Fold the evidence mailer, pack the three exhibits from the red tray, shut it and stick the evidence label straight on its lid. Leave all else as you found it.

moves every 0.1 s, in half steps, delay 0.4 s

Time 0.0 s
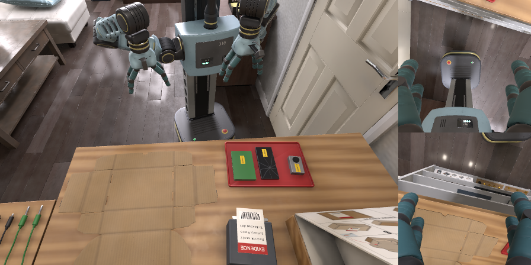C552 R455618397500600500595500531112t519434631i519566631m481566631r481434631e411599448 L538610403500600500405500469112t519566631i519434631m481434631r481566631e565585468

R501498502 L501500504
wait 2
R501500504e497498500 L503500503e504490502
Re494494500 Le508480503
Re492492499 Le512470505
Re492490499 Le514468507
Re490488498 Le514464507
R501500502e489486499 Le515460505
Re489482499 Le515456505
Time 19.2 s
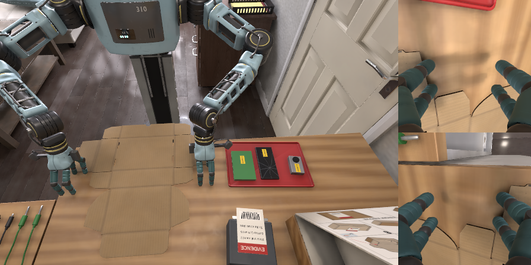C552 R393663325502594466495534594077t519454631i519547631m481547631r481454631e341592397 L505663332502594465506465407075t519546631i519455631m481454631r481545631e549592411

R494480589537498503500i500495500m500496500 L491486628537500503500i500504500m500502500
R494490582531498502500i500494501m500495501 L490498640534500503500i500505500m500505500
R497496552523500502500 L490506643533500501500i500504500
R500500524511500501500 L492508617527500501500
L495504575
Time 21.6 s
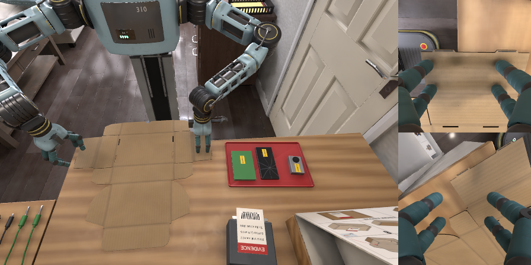C552 R389649344514599501552492585055t519465631i519536631m481536631r481465631e334586402 L503667369500600499507499400076t519546631i519453631m481453630r481546631e557591420

R495450491559610458500t500499500i500501500m500501500r500498500e481500524 L501510510465500499500i500501501m500501501
R497456490563606460500e483500523 L501510510458500497500
R501462489571600460500r500497500e489500515 L501512510453500498500
R507474484583588461500m500502500 L501512510453500498500r500501501
R513484478593578461500i500501500 L499512508452500499500m500501501
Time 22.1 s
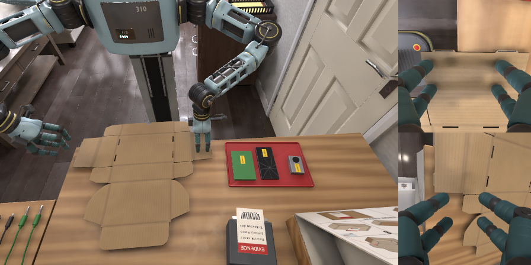C552 R387637343546588510588453511037t519473631i519526631m481525631r481475631e330586406 L503666369501599490507490401076t519546631i519453631m481453631r481546631e558591422

R519490476600572460500 L501512507452500499500
R520494477602570460500 L501512507451500497500
R520496477604568459500 L501512504451500497500
R524500479605564460500e516556500 L501512504452500496500t500499500r500499500
R533510477611552461500e535578491 L500512503455500496500
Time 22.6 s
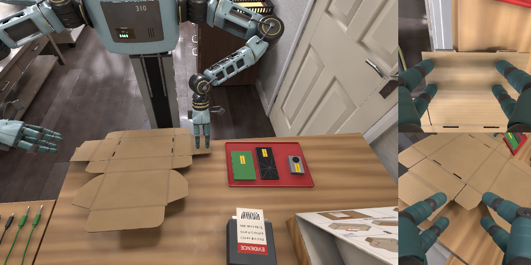C552 R388630341576564512553451431043t519470631i519530631m481530631r481470631e329587408 L503666371503591459507458409076t519547631i519454631m481454631r481547631e562591431

R544524478615538459500e559598483 L501512502459500498500t500497500i500504500m500504500r500496500
R553536476618528457500e581604478 L502510499467500499500t500493500i500510500m500510500r500490500
R554540480614522458500e585598485 L500510497476500500500t500492500i500512500m500512500r500488500
R539532488583514468500e563570496 L500508494483500499500t500494500i500509500m500509500r500490500
R522518495545508482500 Lt500498500i500505500m500505500r500496500
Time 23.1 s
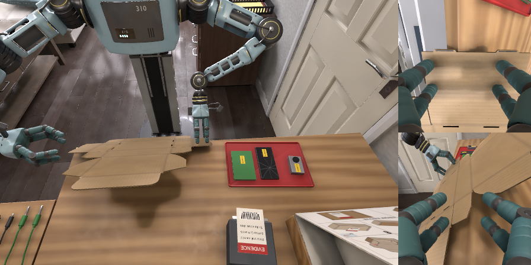C552 R394628336595529510506512401043t519470631i519530631m481530631r481470631e334596405 L503666373504572431505431428076t519547631i519454631m481454631r481547631e564595438

Lt500501500i500502500m500501500r500500501
Li500500501m500500501r500501500
Lt500502500i500499500m500499500r500502500
Lt500502500m500498500r500503500
Lt500503500i500498500
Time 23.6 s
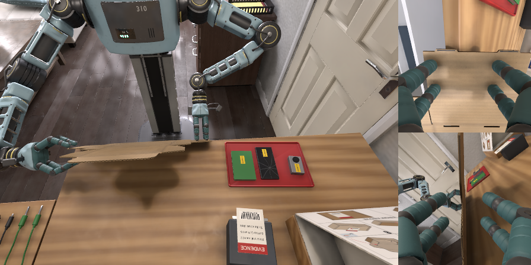C552 R402634333600501507505567426043t519470631i519530631m481530631r481470631e347613402 L503667373504562422505421438067t519542631i519458631m481458631r481540631e564598440

R502502499 Lr500504500
R502502496 Lm500497500
hold
Li500498500
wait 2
R532496510t500505500i500495500m500495500r500505500e497516515 Lr500504500
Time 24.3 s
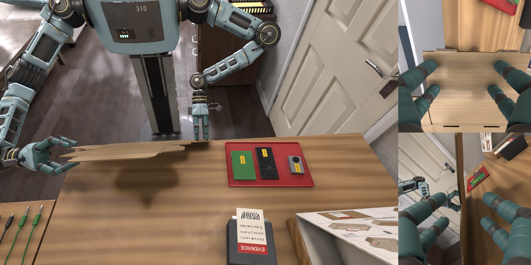C552 R402634333600500506505567426043t519470631i519530631m481530631r481470631e348614402 L503667373504562421504421438070t519544631i519458631m481458631r481540631e564598440

R564490516497500500500e497524524
R589490518t500505500i500495500
R594494515t500505500i500495500m500495500r500505500
R584498510t500505500i500495500m500495500r500505500
R568502505t500505500i500495500m500495500r500505500
R547500502t500505500i500495500m500495500r500505500
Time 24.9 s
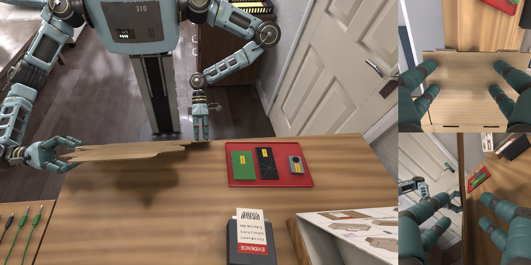C552 R408633334600501507505566425036t519474631i519526631m481527631r481474631e348615404 L503667373504562421504421439070t519544631i519457631m481458631r481542631e564598440

R528500499t500505500i500495500m500495500r500505500 Lr500502500
R513500500t500505500i500495500m500495500r500505500
Rt500505500i500495500m500495500r500505500
Rt500505500i500495500m500495500r500505500
R502502499t500505500i500495500m500495500r500505500
